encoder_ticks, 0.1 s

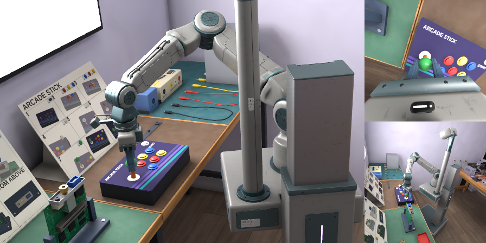R joints -36 59 76 107 -63 70 -139, 99 488 106, 1 0 -100, 100 6 1, 33. Torso joints 494. Base. Camera -1238 284 867, 90 3 -43, -1 -100 -9
1639,2719,2916,3264,1334,2846,465,33,494,0,0,2048

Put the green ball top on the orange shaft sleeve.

1636,2724,2910,3264,1329,2841,467,29,494,0,0,2048
